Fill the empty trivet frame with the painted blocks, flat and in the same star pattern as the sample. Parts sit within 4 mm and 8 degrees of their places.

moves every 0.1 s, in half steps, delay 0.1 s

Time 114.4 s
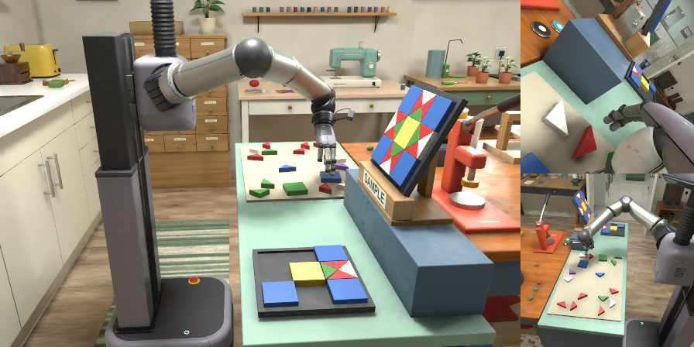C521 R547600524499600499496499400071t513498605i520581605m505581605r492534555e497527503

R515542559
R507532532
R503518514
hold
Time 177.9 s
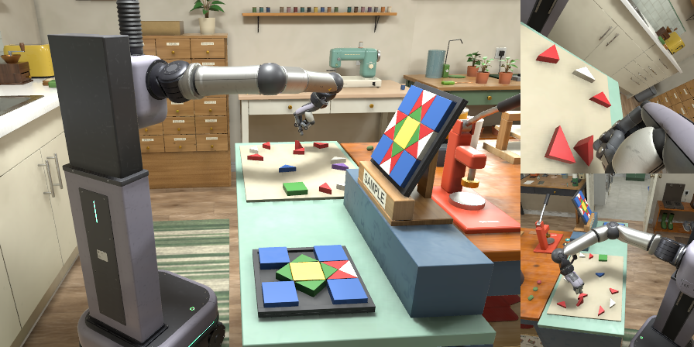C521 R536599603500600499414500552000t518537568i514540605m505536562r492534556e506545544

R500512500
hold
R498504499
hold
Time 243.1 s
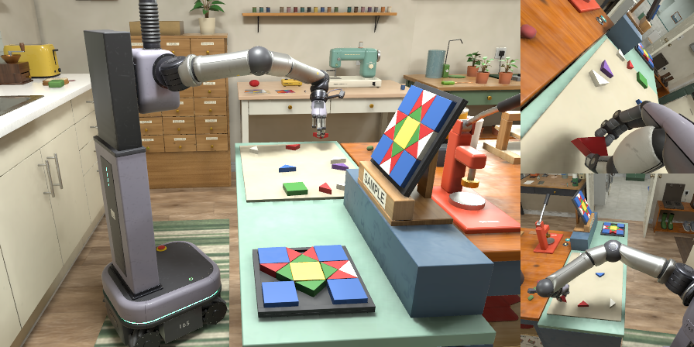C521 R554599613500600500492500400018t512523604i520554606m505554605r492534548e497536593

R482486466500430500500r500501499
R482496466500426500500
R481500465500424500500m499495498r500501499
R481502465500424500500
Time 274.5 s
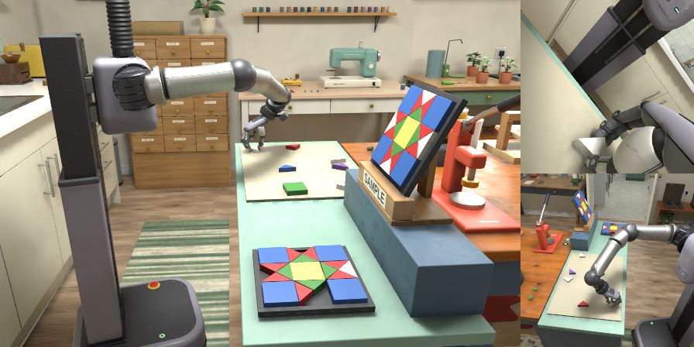C521 R494610602500600500401500490018t512522604i521552606m505554605r491534551e485541547

R511446459500520500500m500496498r500501498
R517446429500534500500r500501498
R527458397500550500500t501509498r500501498
R534476370500564500500e493468342
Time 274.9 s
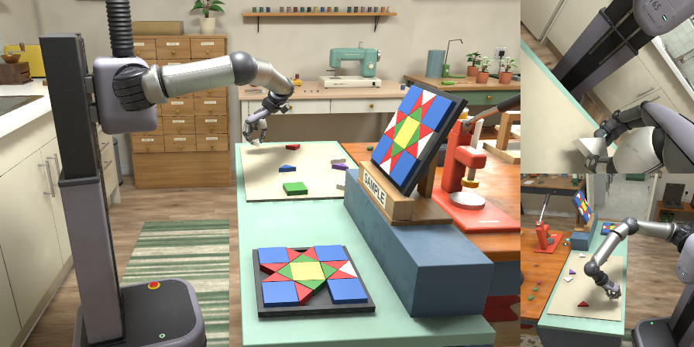C521 R497601594500600500400500503018t512522604i521552605m505554605r491535548e486534533

R538490351500572500500r500501499e479482327
R537498341500576500500t501511498i499495499
R537500338499578502500
R533502338499580502500
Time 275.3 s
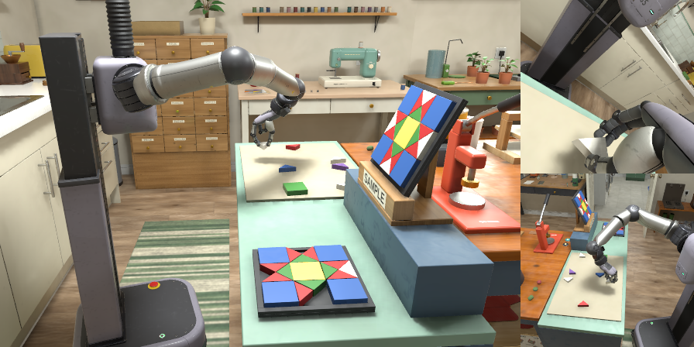C521 R503599572501600500408501539018t512522604i521552605m505554605r491536547e483532511

R531502336500580500500t501510497i498494498
R528502337500580500500
R524502336500580500500
R519502336499580502500
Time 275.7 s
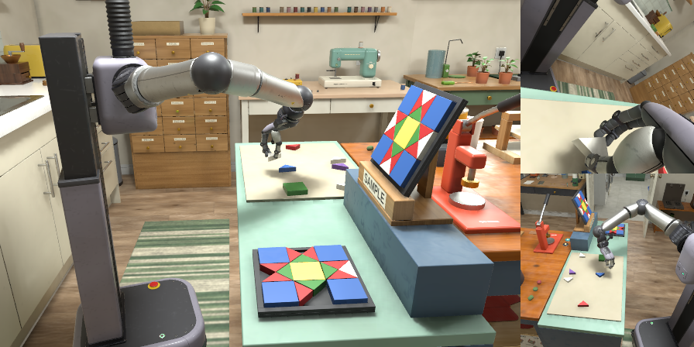C521 R509599540501600500441500581018t512523604i520552605m505554605r491536547e466535480

R515502335499580502500
R512502335500580500500
R508504335500580500500
R503504334499582502500e398602458
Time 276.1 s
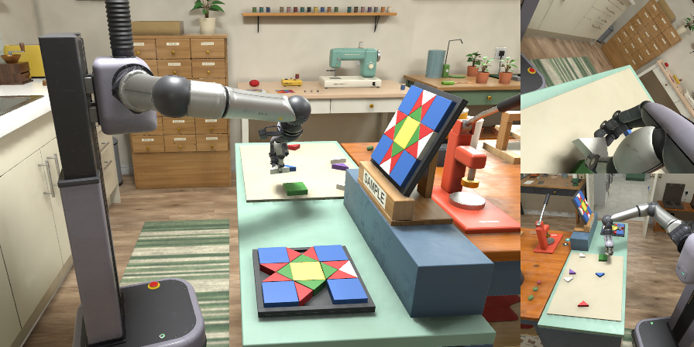C521 R512599512501600501485499599018t512523604i520552605m505554605r491536547e447549465

R497502332499582502500
R494502330497582501500
R488500328497582501500
R484502330497580501500
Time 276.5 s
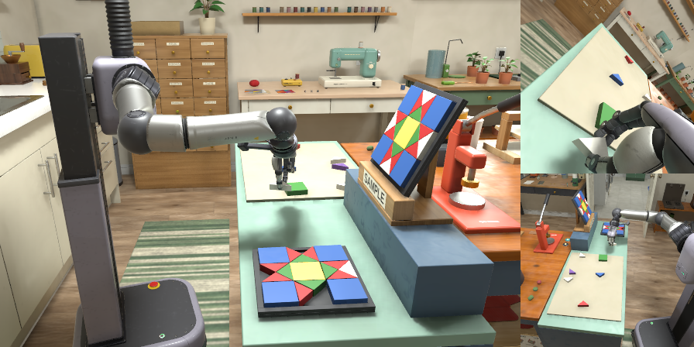C521 R512599483501600501533499595018t512523604i520552605m505554605r491536547e432564461

R479500330497580501500
R477500330497580501500
R474498331499580502500
R471498331499580502500e483502500
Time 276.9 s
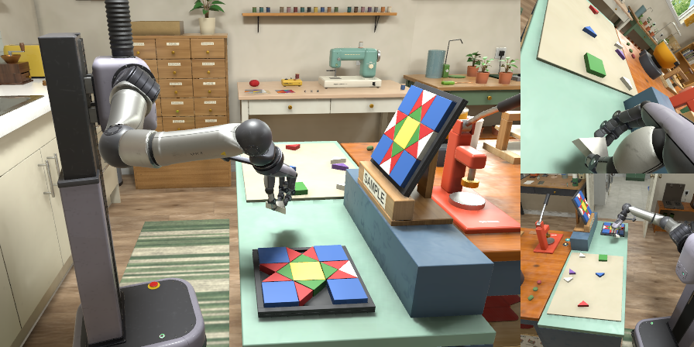C521 R509599458501600501568499573018t512523604i520552605m505554605r491536547e425567461

R469502337497578501500e491498499
R469508345497576501500e502492497
R473520364497566501500e508490498
R477532389497554501500
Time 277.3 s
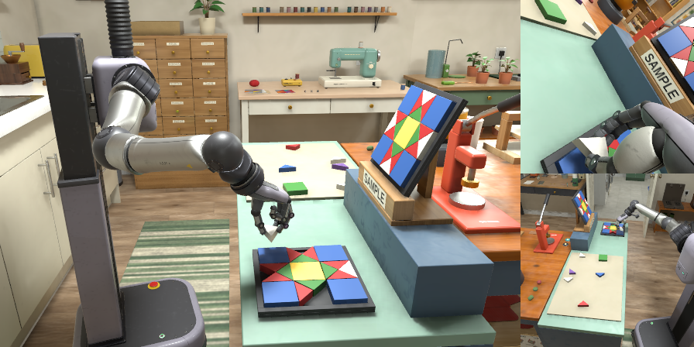C521 R504600430500600502594499535018t512523604i520552605m505554605r491536547e423568461

R486534422497538501500
R493530454497522501500
R498518479
R500510493497504501500
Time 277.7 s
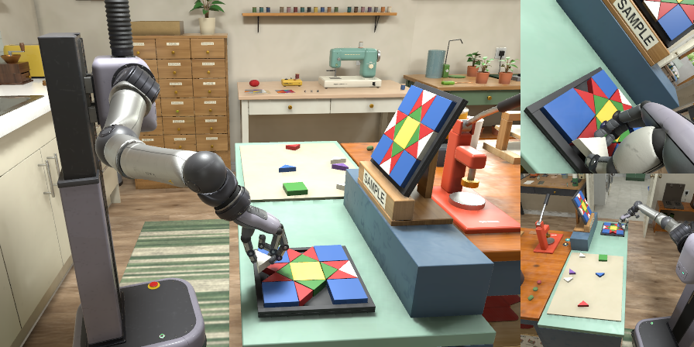C521 R500606414500600501600500509018t512523604i520552605m505554605r491536547e425567461

hold
hold
hold
hold
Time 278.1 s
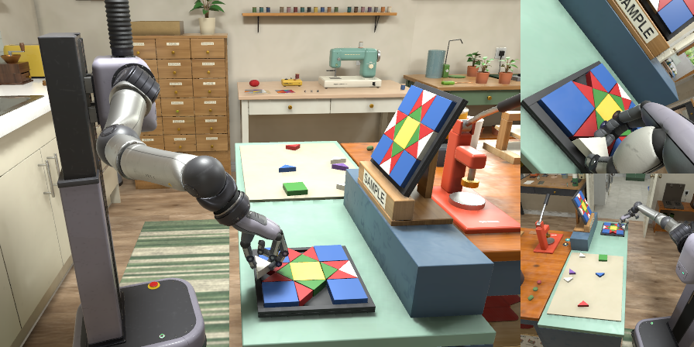C521 R500607413500600500600500508018t512523604i520552605m505554605r491536547e425567461

hold
R501500503
R502500504
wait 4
R502502504
R504506505500502500500
R504508505
R503510502
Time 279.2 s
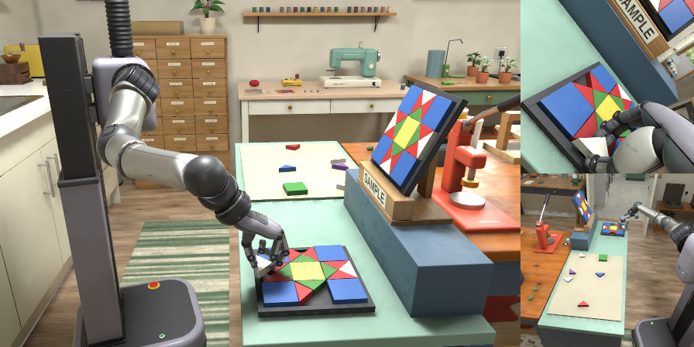C521 R501607414500600500600500507018t512523604i520552605m505554605r491536547e425567461

R502510501
R502510501
R503506502
R506504502
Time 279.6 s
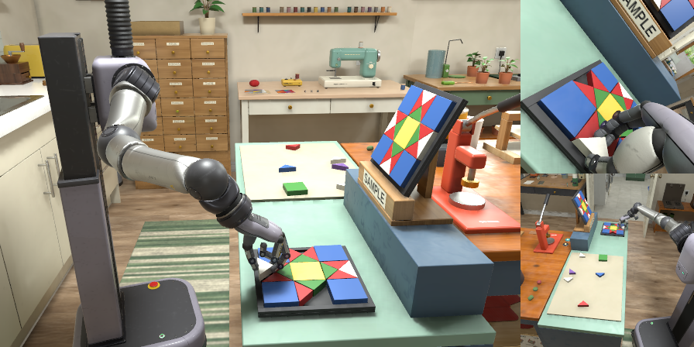C521 R501609414500600501600500507018t512523604i520552605m505554605r491536547e426567461

R506502502
R507500500
R504500501
hold
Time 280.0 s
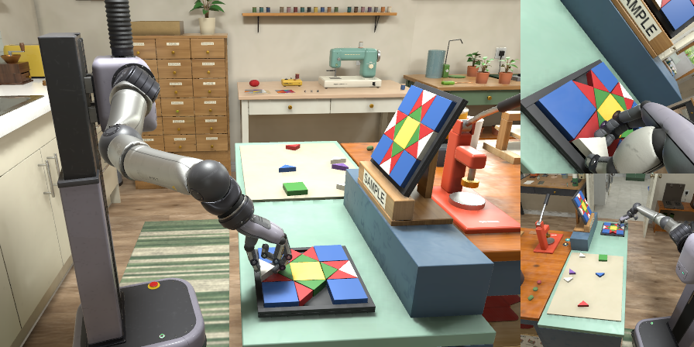C521 R502609413500600501600500507018t512523604i520552605m505554605r491536547e426567461

hold
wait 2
Rt500505499i500497499m500498499
Rt499500500i500499500m500499500
R499500502t500498500i500502500m500502500
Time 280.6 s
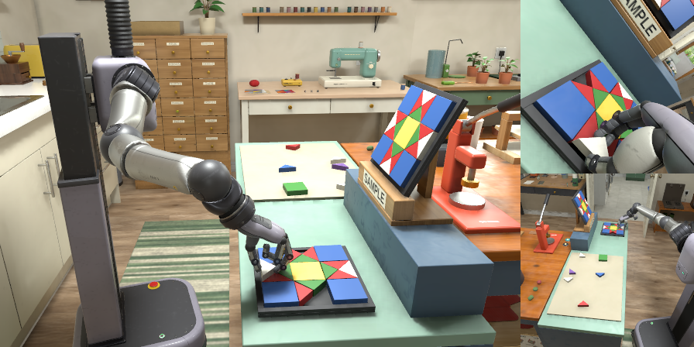C521 R502609413500600501600500507019t512522604i520553606m505554605r491536547e427567461

Rt500497500i499503500m500503500
Rt501497500i500504500m500504500
Rt501494500i500510500m500507500r500499502
Rt500496500i500508500r500499504
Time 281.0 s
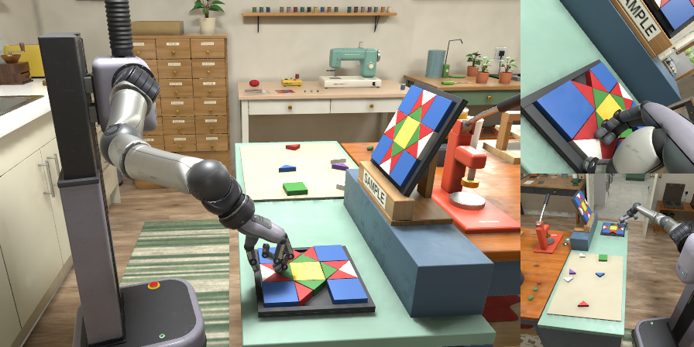C521 R502609413500600501600500507026t512519604i520556606m505558605r491536547e427567461

Rr500498505
Rt500499500r500499505
Rr500499504
Rr500500503
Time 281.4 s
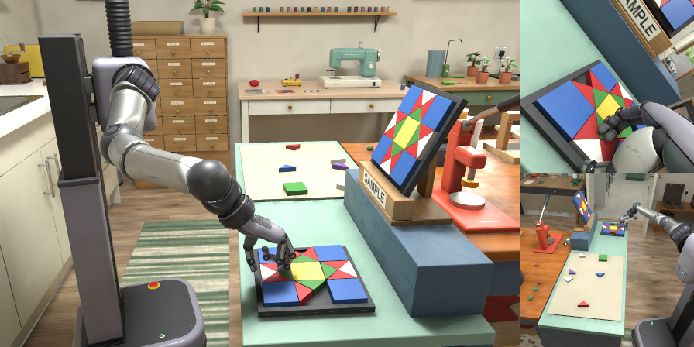C521 R502609413500600501600500507035t512515604i520563606m505563605r491534553e427567461

hold
R501494503
R501480503
R502460508498498499500
R506440516498492499500
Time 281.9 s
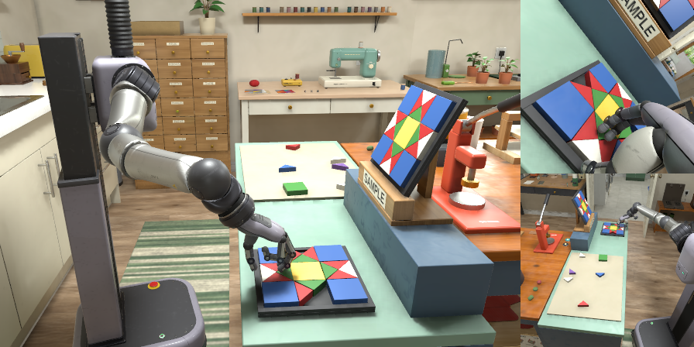C521 R502607413500600501600500507035t512515604i520563606m505563605r491534555e427566461

R513426534500480500500
R522418556500468500500
R532418580499454502500
R540418601499440502500
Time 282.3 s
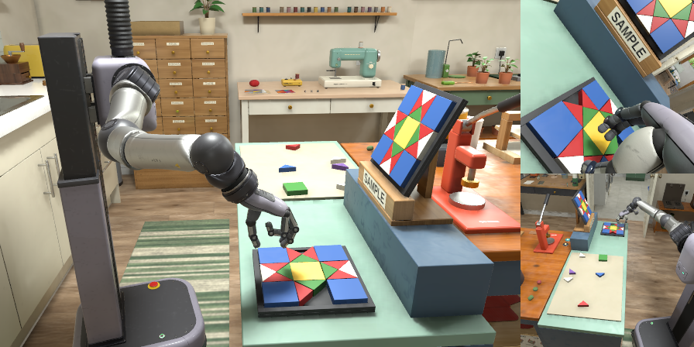C521 R504596418500600500599499516035t512515604i520563606m505563605r491534555e427563460

R544430616500430500500
R548448624500426500500
R550470625502426501500
R550486625502426501500
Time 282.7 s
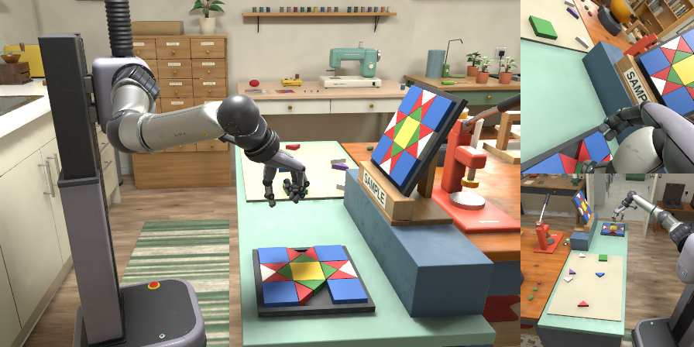C521 R511583436500600499586500552035t512515604i520563606m505563605r491534555e432558460

R545496617502430501500
R540502603500438500500
R531502582501452498500
R522502559501466498500
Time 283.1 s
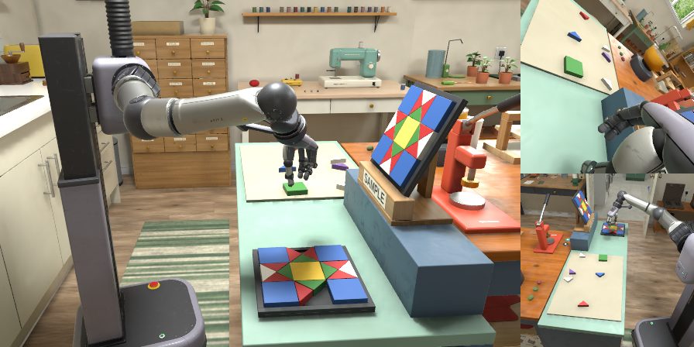C521 R520581458500600499554501584035t512515604i520563606m505563605r491534555e443550463

R512502535500480500500
R505502518500490500500
hold
hold
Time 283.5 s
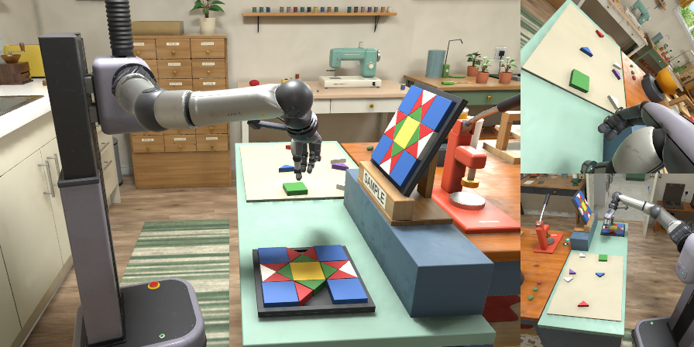C521 R523582463500600500543500590035t512515604i520563606m505563605r491534555e446548464

hold
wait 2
B500499506
B500498518
B501496530
